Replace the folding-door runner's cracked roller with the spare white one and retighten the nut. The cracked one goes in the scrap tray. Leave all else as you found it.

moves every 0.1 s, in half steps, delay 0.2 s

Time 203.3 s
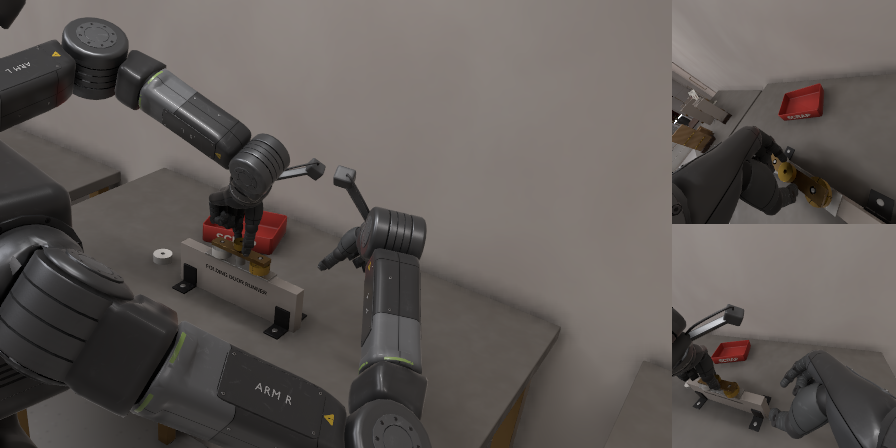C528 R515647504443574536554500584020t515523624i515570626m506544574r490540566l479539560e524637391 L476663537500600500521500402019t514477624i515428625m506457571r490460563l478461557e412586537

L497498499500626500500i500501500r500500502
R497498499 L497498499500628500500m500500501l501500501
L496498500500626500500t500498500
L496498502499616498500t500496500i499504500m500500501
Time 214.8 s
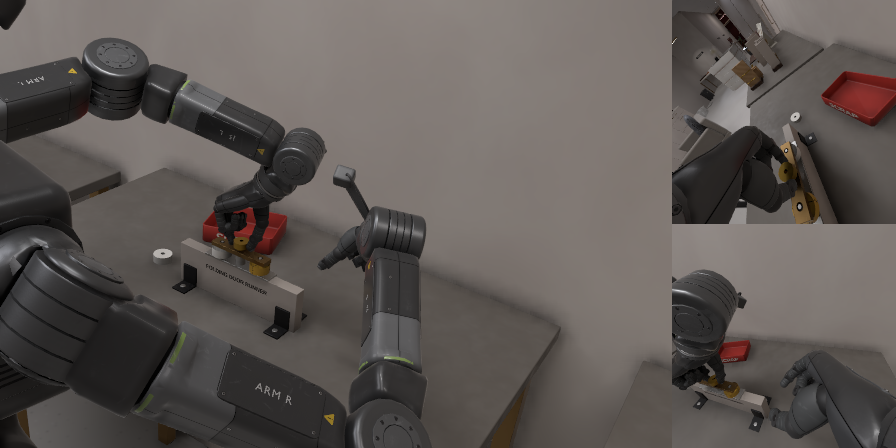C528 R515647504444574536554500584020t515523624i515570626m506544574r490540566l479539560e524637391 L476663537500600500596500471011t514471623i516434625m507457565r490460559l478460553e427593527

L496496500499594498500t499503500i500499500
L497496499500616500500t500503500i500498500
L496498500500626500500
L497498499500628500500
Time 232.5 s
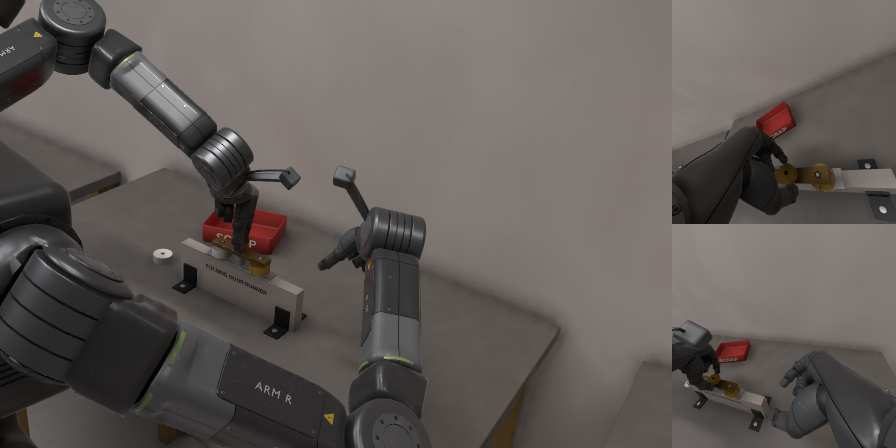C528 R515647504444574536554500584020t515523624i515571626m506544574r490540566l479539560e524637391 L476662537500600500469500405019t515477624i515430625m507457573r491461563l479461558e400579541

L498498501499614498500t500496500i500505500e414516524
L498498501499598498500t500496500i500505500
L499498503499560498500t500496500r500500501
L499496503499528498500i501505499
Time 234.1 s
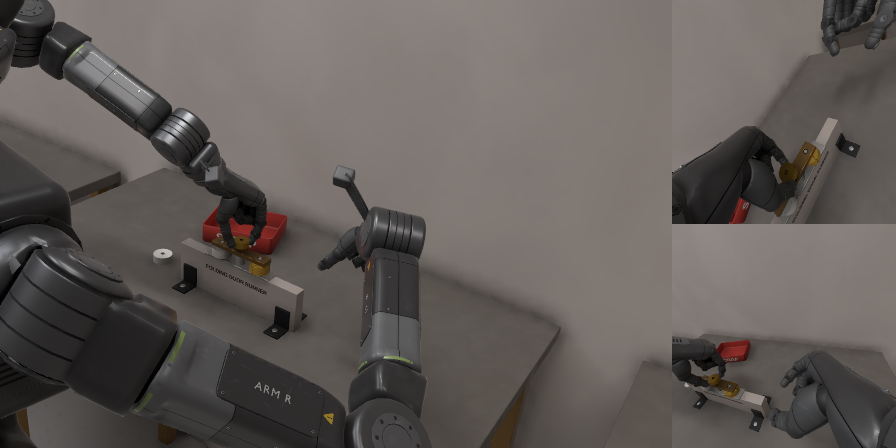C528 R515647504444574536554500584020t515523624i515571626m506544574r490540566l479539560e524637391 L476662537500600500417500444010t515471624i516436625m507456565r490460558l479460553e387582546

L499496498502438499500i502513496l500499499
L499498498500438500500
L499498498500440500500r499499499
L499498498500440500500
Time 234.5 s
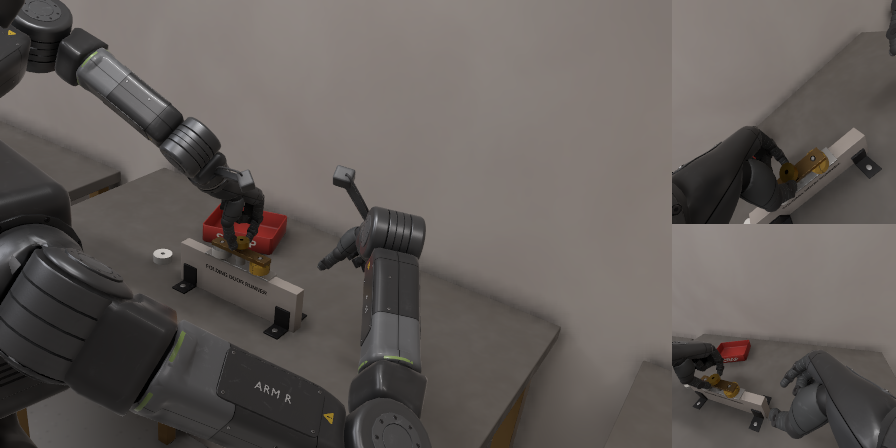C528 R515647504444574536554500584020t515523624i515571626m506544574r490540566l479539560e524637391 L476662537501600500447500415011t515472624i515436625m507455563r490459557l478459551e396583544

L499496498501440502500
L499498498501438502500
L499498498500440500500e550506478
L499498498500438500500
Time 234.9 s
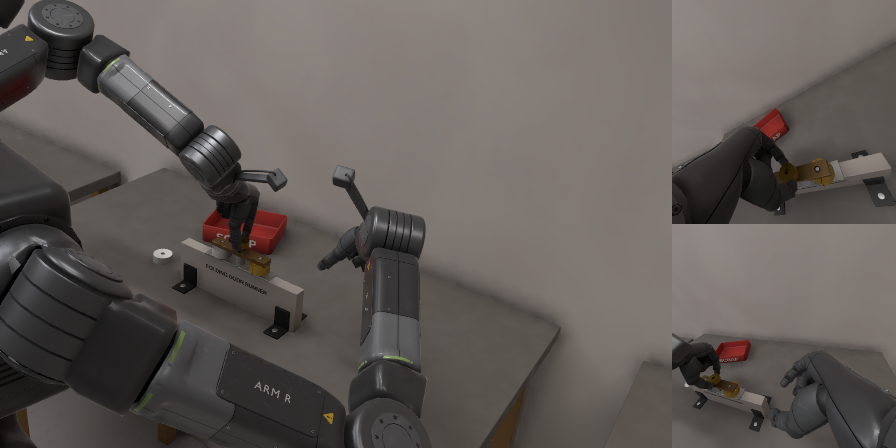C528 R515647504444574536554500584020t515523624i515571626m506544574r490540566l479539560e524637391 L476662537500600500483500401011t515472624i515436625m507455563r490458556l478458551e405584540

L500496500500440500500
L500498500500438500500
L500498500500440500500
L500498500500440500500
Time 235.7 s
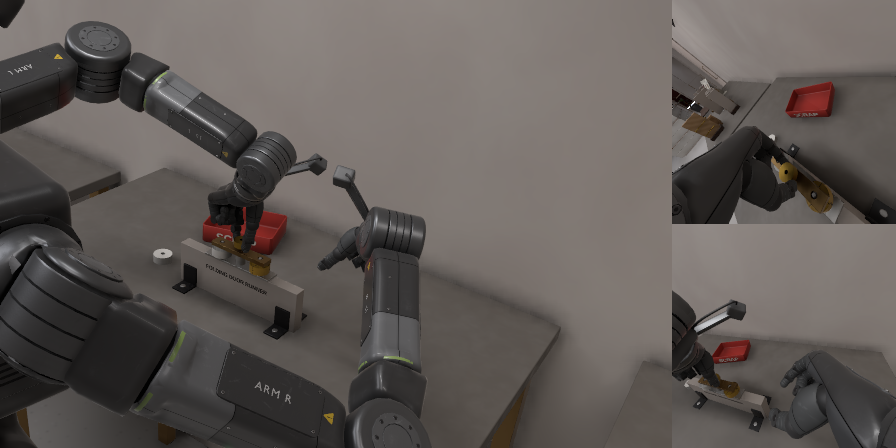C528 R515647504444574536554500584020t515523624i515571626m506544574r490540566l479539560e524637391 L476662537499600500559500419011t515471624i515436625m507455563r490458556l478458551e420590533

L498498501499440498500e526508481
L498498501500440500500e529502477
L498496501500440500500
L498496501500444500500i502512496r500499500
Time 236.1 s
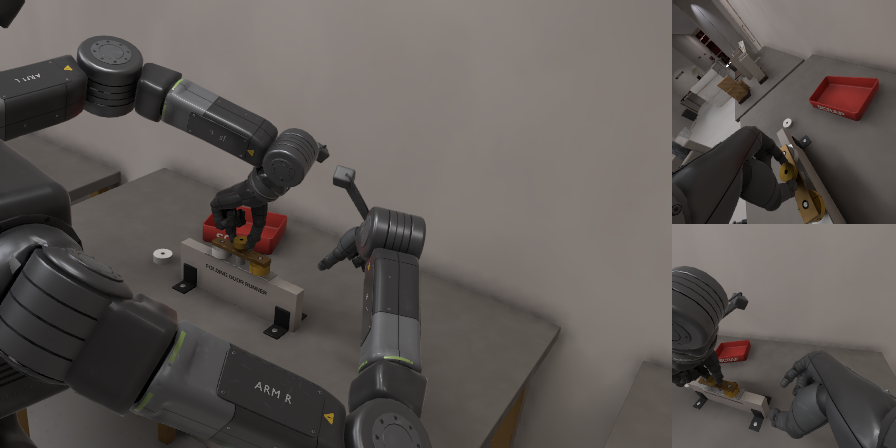C528 R515647504444574536554500584020t515523624i515571626m506544574r490540566l479539560e524637391 L476662537500600500586500449011t515471624i515435625m507455563r490458556l478458551e425592529

L498496501499452498500t502488496
L498494501499470498500
L498488501i502513497
hold
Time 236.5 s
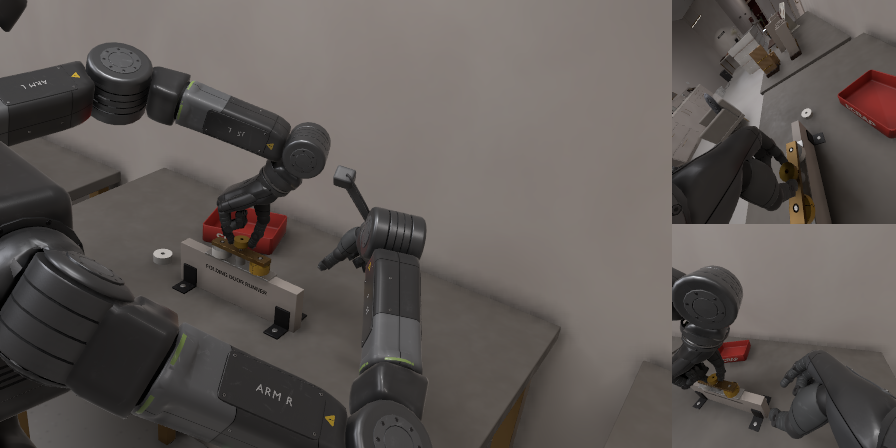C528 R515647504444574536554500584020t515523624i515571626m506544574r490540566l479539560e524637391 L476662537500600500598500482011t516471624i515435625m507455563r490457556l478458551e427595527

hold
hold
hold
L496486502
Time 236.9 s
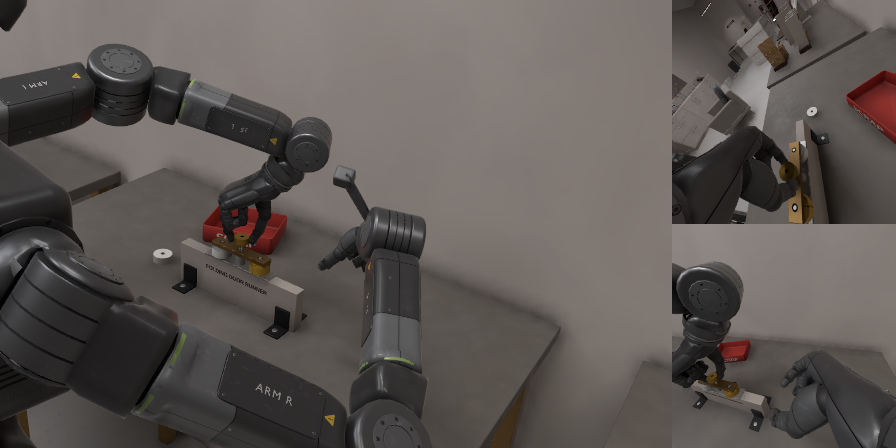C528 R515647504444574536554500584020t515523624i515571626m506544574r490540566l479539560e524637391 L476661537500600500599500485011t516471624i515435625m507455563r490457556l478458551e427594527

L496472500e501476497
L488458499502504499500e493456499
L479456499502512499500t500488497e484452508
L466472499500524500500e467462520
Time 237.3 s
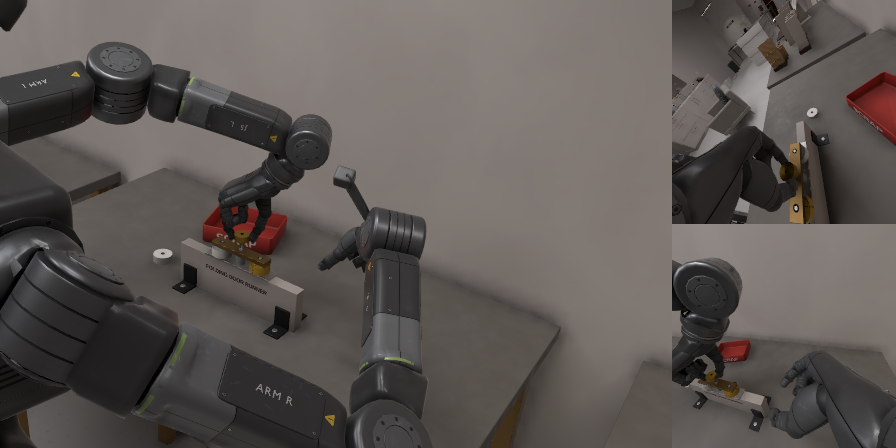C528 R515647504444574536554500584020t515523624i515571626m506544574r490540566l479539560e524637391 L476658537500600500599500484011t517471624i515435625m507455563r490457556l478458551e427590527

L456484501498534501500
L449502500498538501500
L446504499500540500500e450468526
L445504497500542500500e451456519
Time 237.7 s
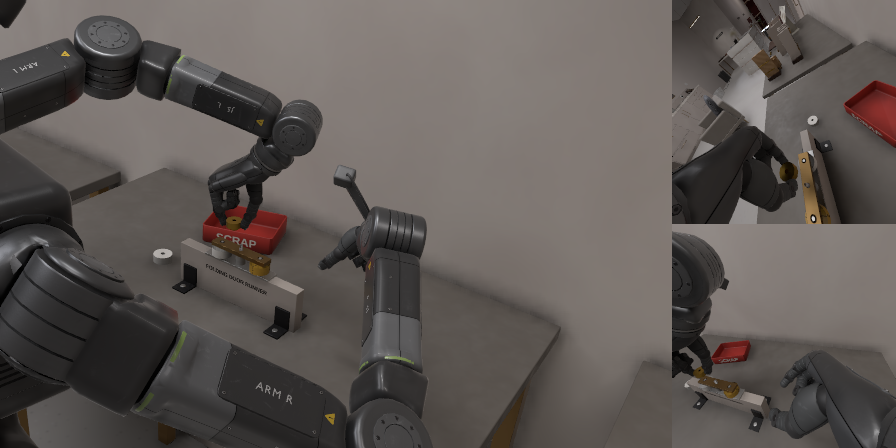C528 R515647504444574536554500584020t515523624i515571626m506544574r490540566l479539560e524637391 L470653537500600500595500468011t516471624i515435625m507455563r490457556l478458551e419583532

L444504498501542502500e451458517
L444504498500540500500
R495498503 L444504498500540500500
R482502513 L445504500500542500500
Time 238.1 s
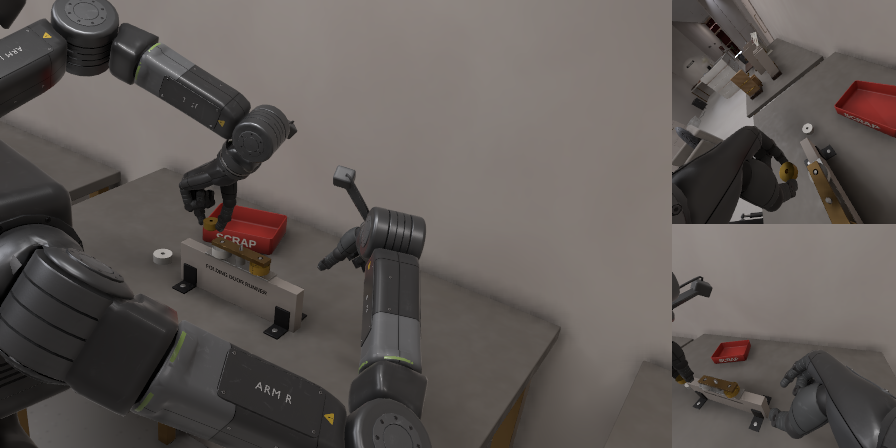C528 R515647504444574536554500584020t515523624i515571626m506544574r490540566l479539560e524637391 L460654537500600500583500444011t516471624i515435625m507455563r490457556l478458551e410576536

R463506529 L446506499501542502500
R438512547 L451510499500542500500
R424518563500498500500 L453512498498540501500e446506521
R414520570 L455514499498540501500
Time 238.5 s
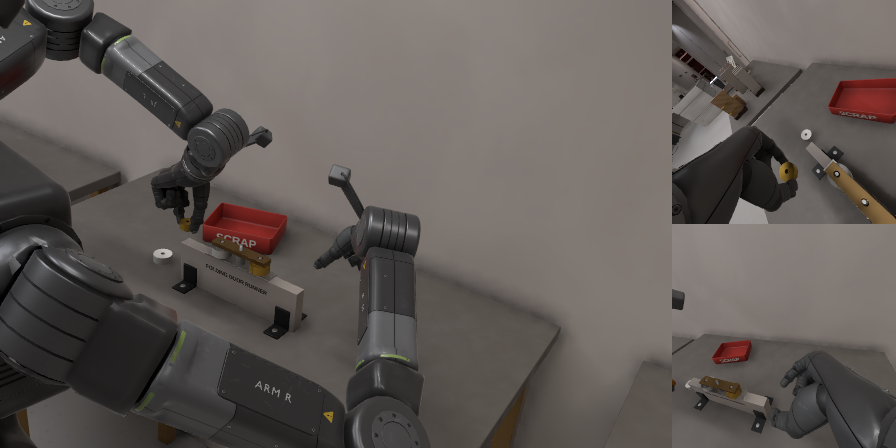C528 R511648507443574536554500584020t515523624i515571626m506544574r490540566l479539560e523639396 L450656536500600501564500423011t516471624i515435625m507455563r490457556l478458551e399574540

R413520573 L457520498500538500500
R410520572 L447538496500530500500
R414522570 L437556497500520500500t499488497i502513496
R417528567e455524573 L434580496e461556521
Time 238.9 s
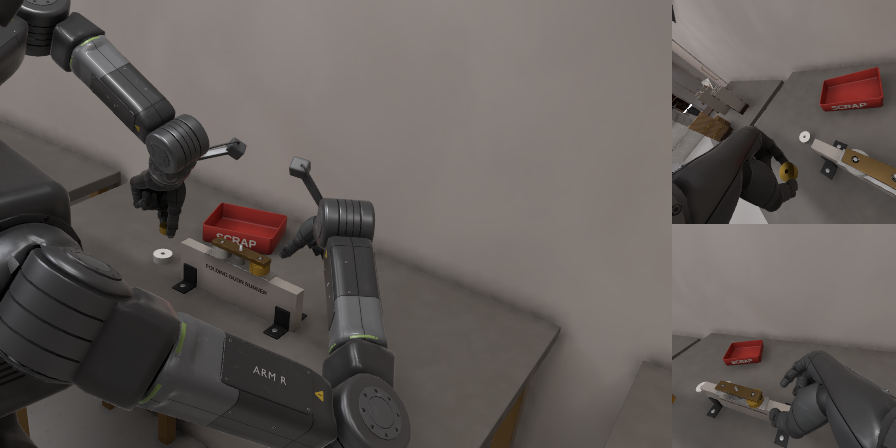C528 R495652521443574535553501585020t515523624i515571626m506544574r490540566l479539560e518642410 L442660537500600500542500409011t516471624i515435625m507455563r490457556l478458551e389576544

R423536561e451526565 L441596497e470578521
R439546545e457526545 L450600497e478586519
R461548525e468522522 L459590498e476586514
R484542508e480520505 L471566496e476574509
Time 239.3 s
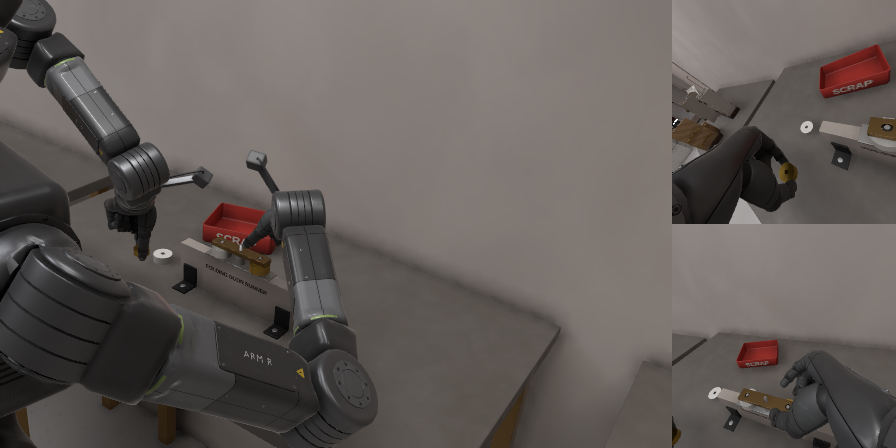C528 R480658534443574535553501585020t515523624i515571626m506544574r490540566l479539560e509647422 L430675536500600500537500407011t514471624i515436625m507455563r490457556l478458551e383588548

R495532498 L484546494e487552504
R501516497 L495528498e500526500
L499524498t502487496e504516500
L501514497
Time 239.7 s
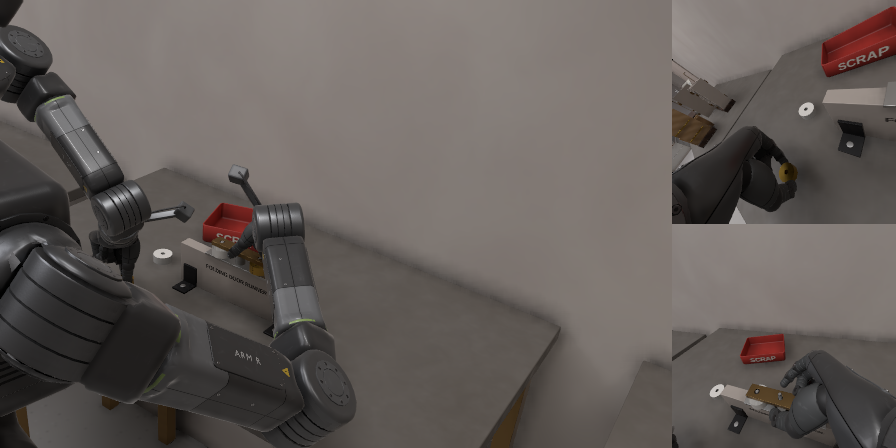C528 R477666536443574535553500585020t515523624i515571626m506544574r490540566l479539560e507650422 L425688536500600500537500407011t514471624i515436625m507455563r490457556l478458551e380599549

R498498496
R498498496
hold
hold
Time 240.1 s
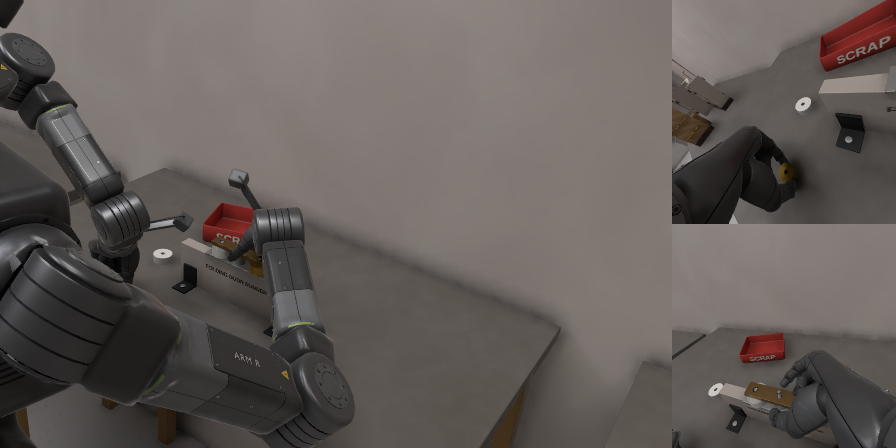C528 R477667536443574536553500585020t515523624i515571626m506544574r490540566l479539560e507650422 L425691536500600500537500407011t514471624i515436625m507455563r490457556l478458551e381600549

hold
hold
L503498496
R503496496 L505498496
hold
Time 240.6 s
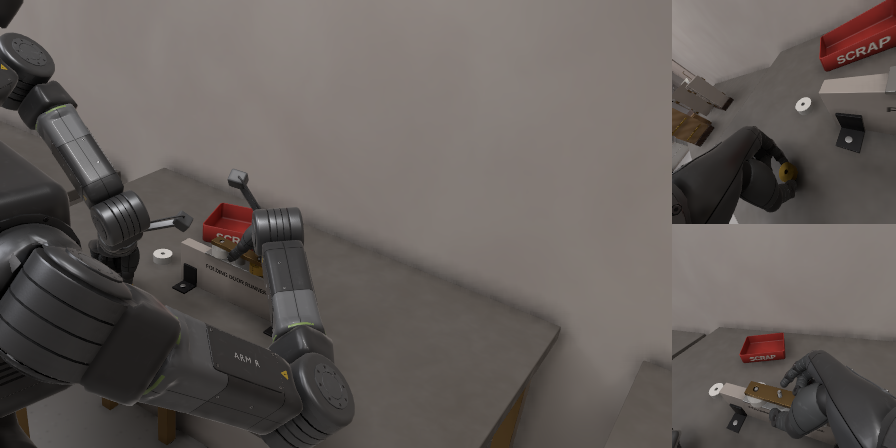C528 R477667536443574535553500585020t515523624i515571626m506544574r490540566l479539560e507650422 L425691536500600500537500407011t515471624i515436625m507455563r490457556l478458551e381600549

hold
Lt502488497
hold
Rt500505500i500494500 Lt501493498i501508498
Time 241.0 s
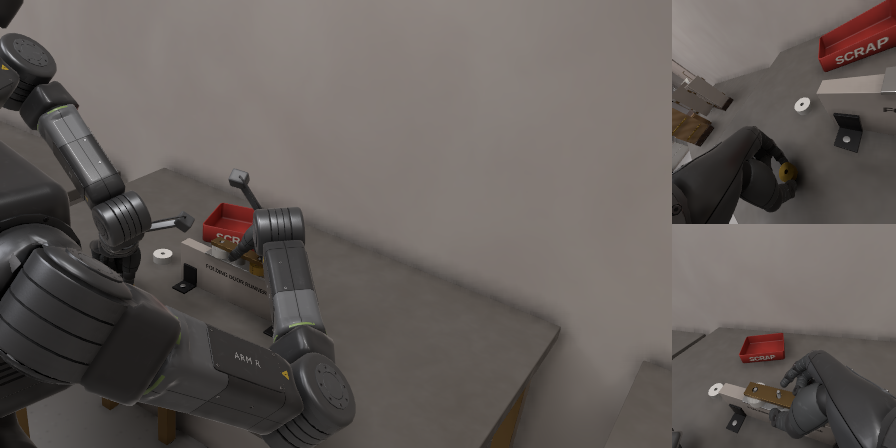C528 R477667536443574535553500585020t515523624i515571626m506544574r490540566l479539560e507650422 L426691536500600500537500407011t515471624i515436625m507455563r490457556l478458551e381600549

Rt500506500 Lt500499500i500501500
Ri500493500 Lt500501500i500499500
Rt500505500i500493500 Lt500501500i500498500
Rt500504500i500493500 Lt500502500i500498500
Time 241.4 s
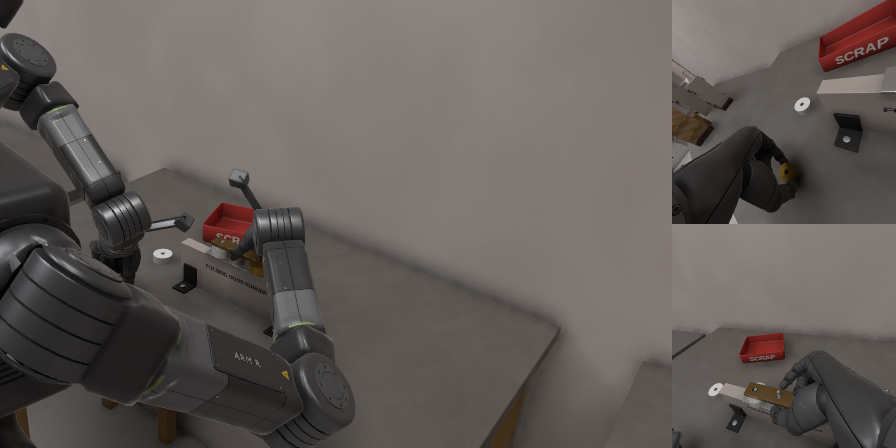C528 R477667536443574536553500585012t515528624i515565626m506544574r490540566l479539560e507650422 L426691536500600500537500407013t515473624i515435625m507455563r490457556l478458551e381600549

Rt501500500i500497499 Li500498500
Rt500504499i501493498m500500499r500500499l500500499
Rt501510497i502489496m500500497r500500497l500500497 Li500498500m500501504r500501502l500501503
Rt501514496i502486495 Lm500501506r500502506
R498498496t501513496m500500497r500500497l501500497 Lt500501500m499500506r500501505l501502506
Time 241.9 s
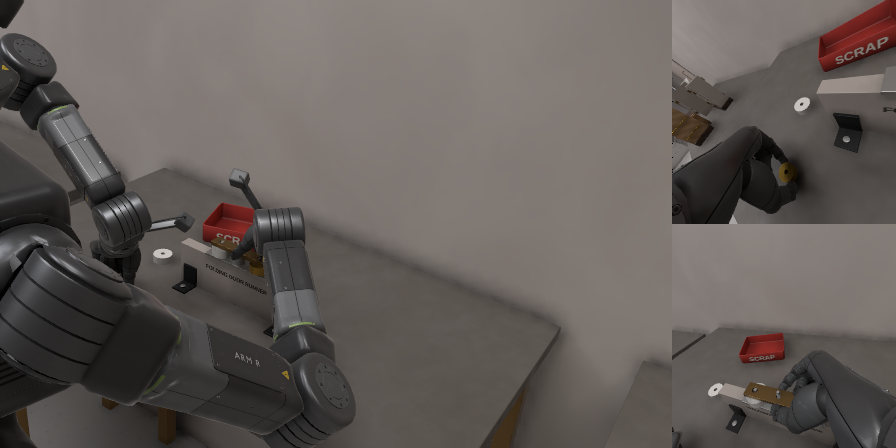C528 R477667536443574536553500585009t515529624i515562626m506544574r490540565l479539559e507650422 L426691536500600500537500407016t515474624i515432625m507455564r490457557l478459551e381600549

Rt501513496i502485495m500500497r500500497l501501498 Lm499500506
Rm500500497l501501498 Lm500500502r500500502l500500503
Rm500500497r500500497l500500498 Lm500500502r500500502l500500502
Rm500500497r500500497l500500498 Lm500500502r500500502
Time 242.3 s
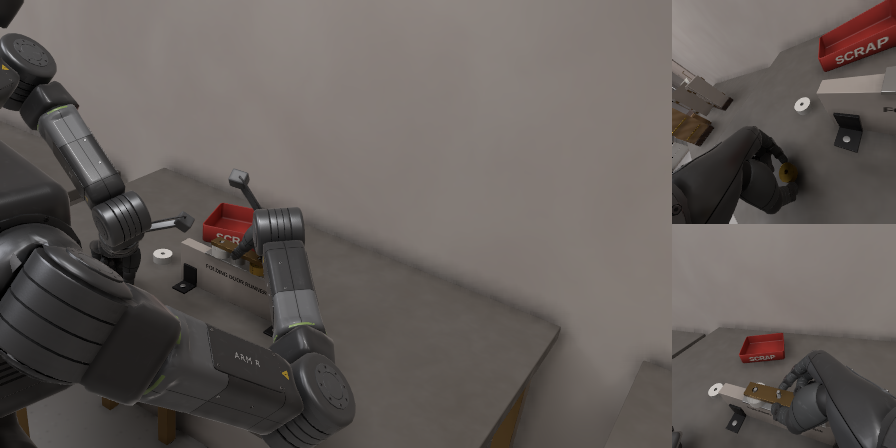C528 R477667536443574536553500585008t515530624i515561626m506544569r491540561l479540555e507650422 L426691536500600500537500407017t515475624i515430626m506456571r490459562l478460557e381600549

R498494496 L499490498t500504501i500497500m500501503r500500502
R498484496m500500497r500501497l500501498 L501470497m500500502l501500501
R499472498 L503450496501504497500t500505500i500496500m500500502
R501464497m500500497l500501498 L505438496499516494500t501505500i500495500r500501501
R500460496m500500497r499501499 L507436497497526488500
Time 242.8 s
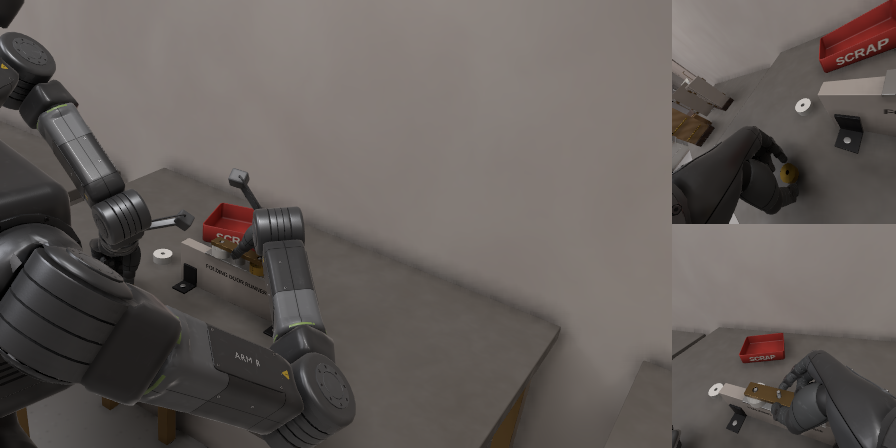C528 R477666536443574535553500585008t515530624i515562626m506544566r491541558l479541553e507649423 L426688536500600500537500407021t514478625i515428626m506457573r490459565l479461559e380598549

R500450496 L510432497495534485500r500501501
R510442489 L514430498494536483500e412478498
R536444465t501513497r500502499 L515428499494538483500t500501500e410484492
R565456440500498500500e541482447 L519428498494538483500e413486489
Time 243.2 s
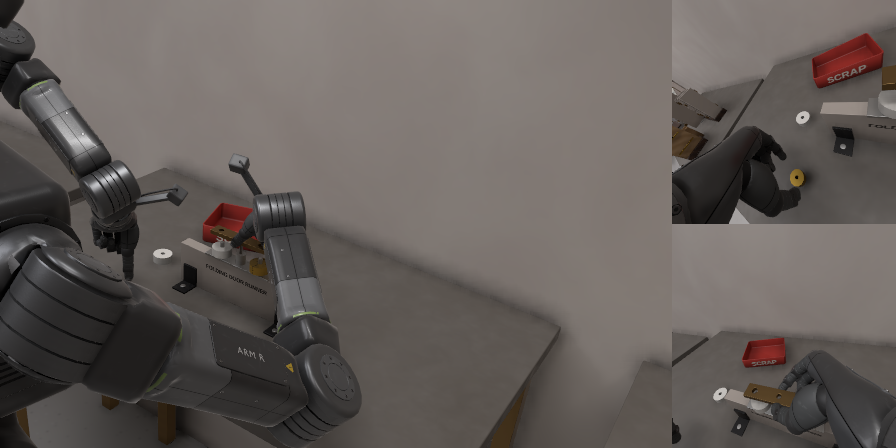C528 R477658536443574536553500585008t515530624i515561626m506544563r490541557l478541551e509645424 L428676536508600497520495402027t515482625i515423626m506457574r490460566l479461559e368591549

R584476420 L525432497494538483500
R592492414 L533440495494538483500
R594494413 L540446496494538483500
R592496414 L544458499493538481500
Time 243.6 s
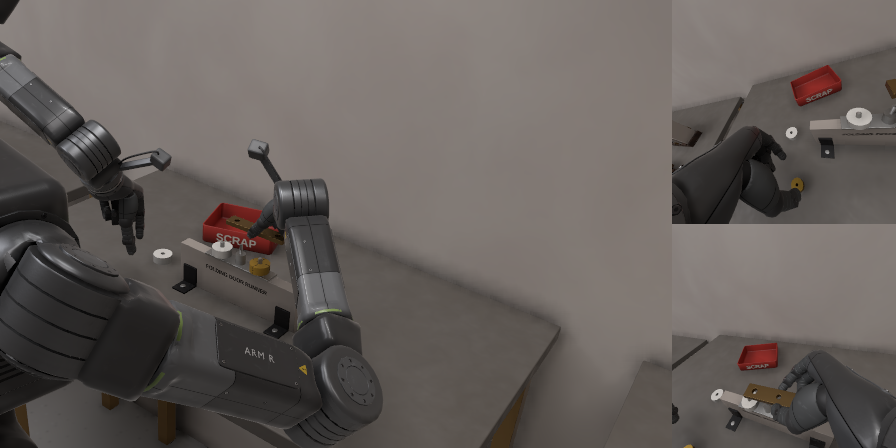C528 R489651525443574535553500585009t514529624i515561626m506544563r490543556l478541551e517643411 L432663535517598489495490401028t515483625i515423626m506457574r490460566l479461559e354589546

R590496415 L547472500493538481500
R584496420 L551480500493538481500
R565496436 L559488498494538483500
R544496457 L565492498494538483500
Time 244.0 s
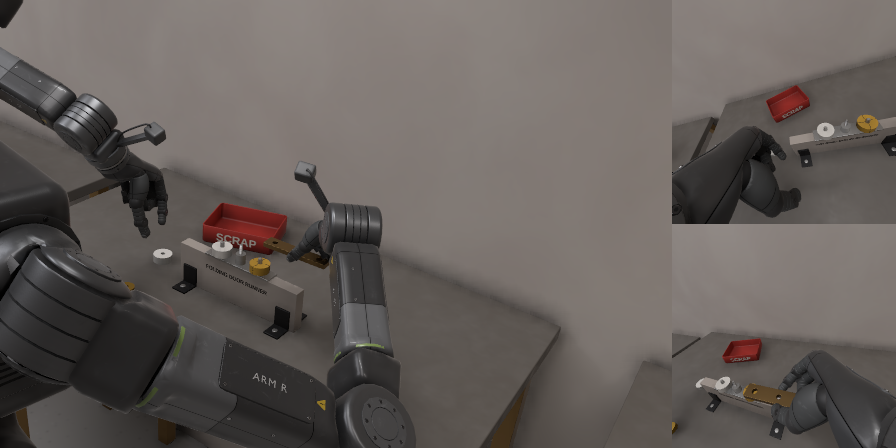C528 R506651509443574535553500585009t514529624i515561626m506544563r490543556l478541551e523639394 L441656535524595480469488406028t515483625i515423626m506457574r490460566l479461559e348589545

R521498479 L572496497494536483500
L574500498493536481500e536498510
Re496506502 L575502499493536481500
L577502499493538481500
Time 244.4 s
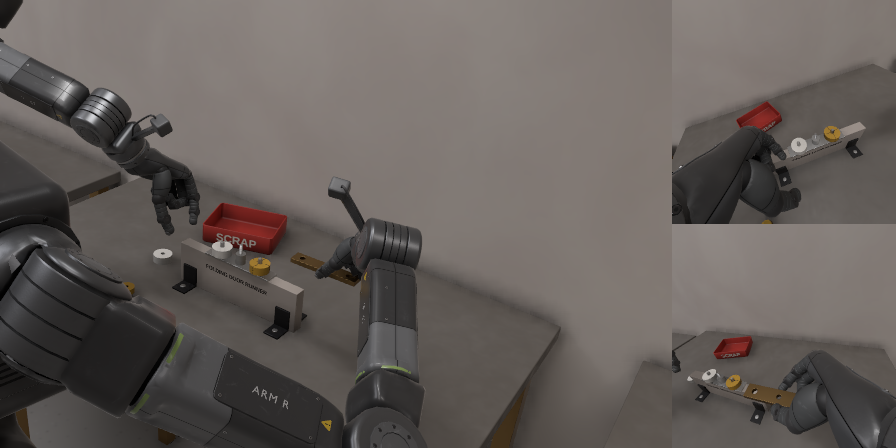C528 R514650501443574535552500585009t514529624i515561626m506544563r490543556l478541551e524638388 L454654534528591470445489417028t515483625i515423626m506457574r490460566l479461559e353589546

L576504497494538483500
L575502495494538483500
Rt502514496i502487496m500501500 L573502496494538483500
L570508498494534483500
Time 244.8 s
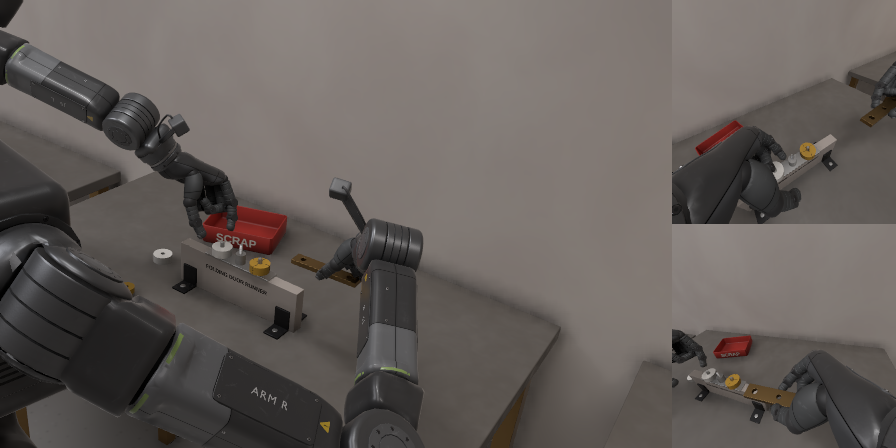C528 R514651502443574535553500585009t514529624i515561626m506544563r490543556l478541551e523638388 L469655534529586458425493434028t515483625i515423626m506457574r490460566l479461559e363589548

L563526497495528485500
L548544493497518490500
L531556490499510494500
L514554491
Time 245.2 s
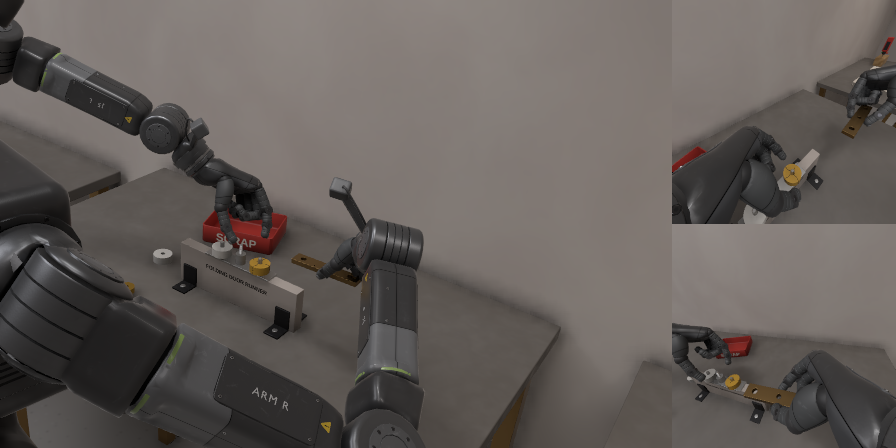C528 R514650502443574535553500585009t515529624i515561626m506545563r490543556l478541551e523638388 L482658533528581449413499451028t515483625i515423626m506457574r490460566l479461559e374595549

L504546494
L499530498e511508499
L498514501e511500499
Le504498500
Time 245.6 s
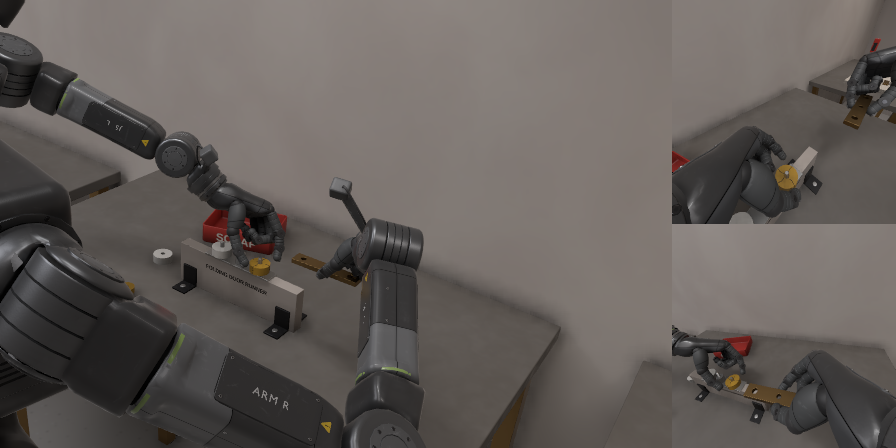C528 R514650502443574535553500585009t515530624i515561626m506545563r490543556l478541551e523638388 L485668532528581448411500453028t515483625i515423626m506457574r490460566l479461559e377601549

hold
hold
hold
L498498496
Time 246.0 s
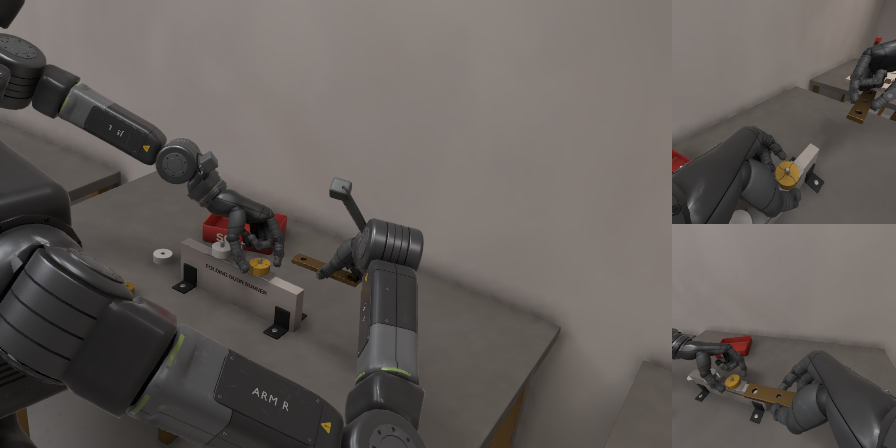C528 R514651502443574535553500585009t515530624i515561626m506545563r490543556l478541551e523639388 L485670532528581448412500453028t515483625i515423626m506457574r490460566l479461559e378600549

R497498499
hold
hold
R497498499 Lt500495500i500505500
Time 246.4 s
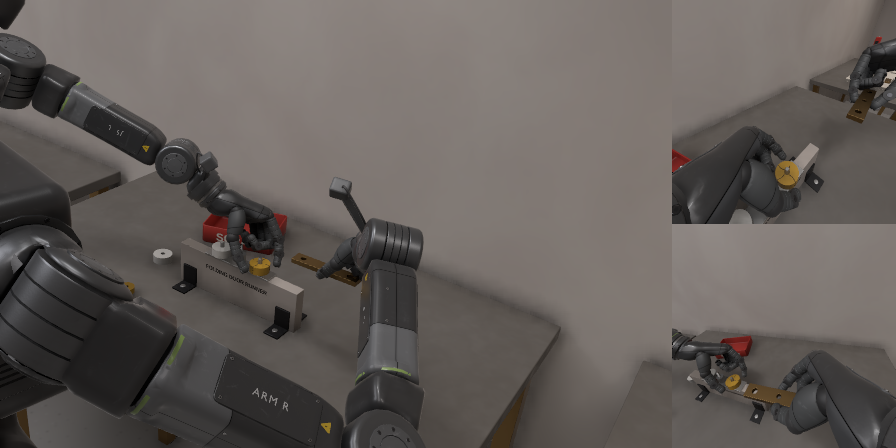C528 R514650502443574535553500585009t515530624i515561626m506545563r490543556l478541551e523639388 L485669532528581448412500453028t515483625i515423626m506457574r490460566l479461559e378600549

Lt500494500
Li500506500
Lt500495500i500506500
Lt500496500i500506500
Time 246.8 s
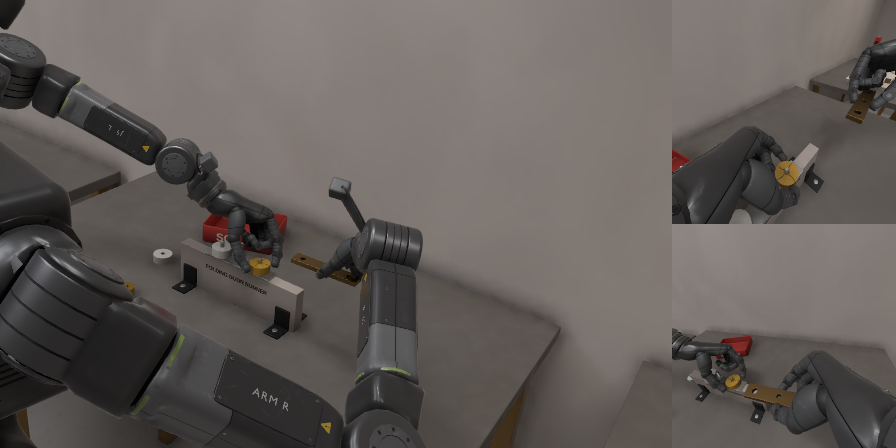C528 R514650502443574535553500585009t515530624i515561626m506545563r490543556l478541551e523639389 L485669532528581448412500453021t515478625i515428626m506457574r490460566l479461559e378600549

Lt500495500i500506500
Lt500497499i500504499
Lt500492498i501509498m500500497r500500498l500500499
Lt501487496i502513496r500500497l500500497
Lm500500497
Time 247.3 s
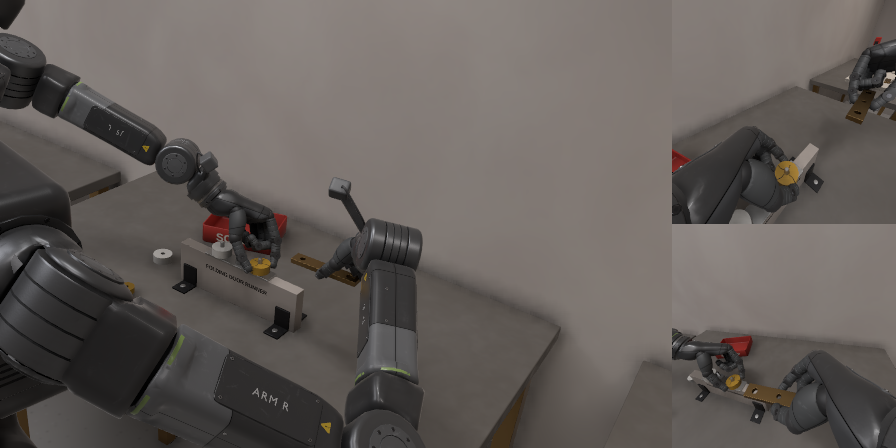C528 R514650502443574535552500585009t515530624i515561626m506545563r490543556l478541551e523639389 L485669532528581448412500453018t515477625i515431626m506457574r490460566l479461559e378600549

L499494498t501486497i502514496m500500497r500500497
L499480498m500500497r500500497l501499498
L499466498m500500497l501499498
L497460499m500500497r500500497l501499498
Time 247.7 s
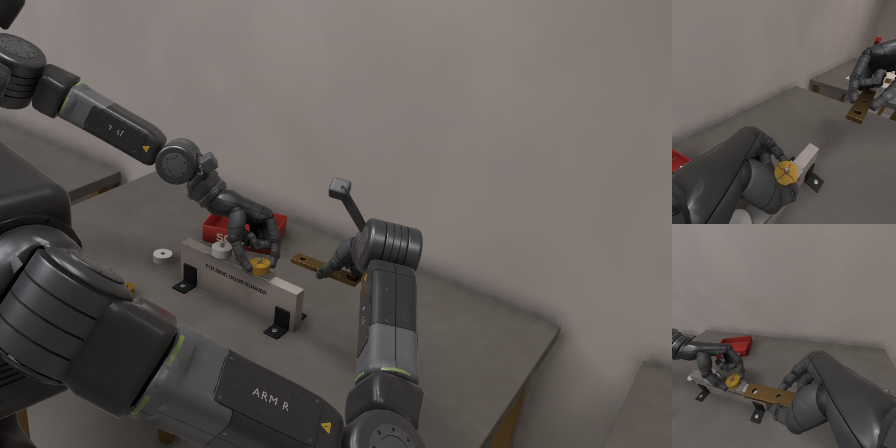C528 R514650502443574535553500585009t515530624i515561626m506545563r490543556l478541551e523639389 L485669532528581448412500453016t515476624i515432625m506456570r490460562l479460556e378600549

L497452504m500500497l500500498
L495438509m500500497r500499497l500500498
L496432515501494502500
L494454516501482502500m500499497r500499498l500499498
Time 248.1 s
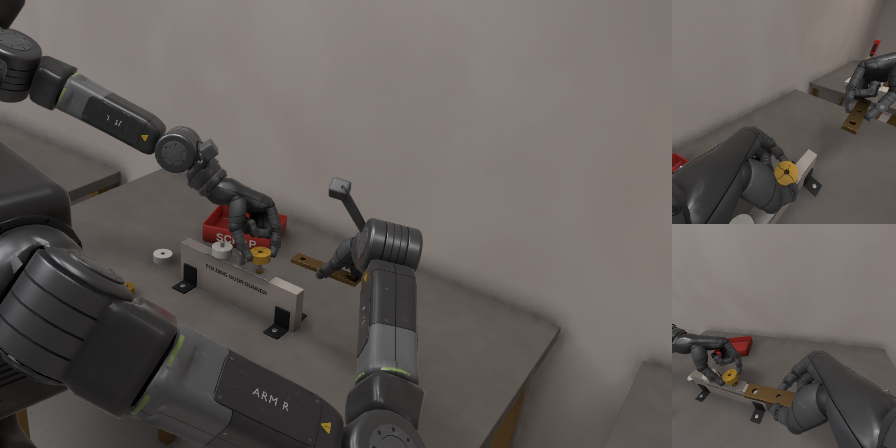C528 R514650502443574535552500585009t515530624i515561626m506545563r490543556l478541551e523639389 L485662532528581448412500453016t515476624i515432625m507456566r490460559l479460553e375596549

Rt503514496 L494480516500468504500e500452496
L491496518500462504500e496474497
L492498524500458504500t502486497m500499499r500499499
L491500531499458503500
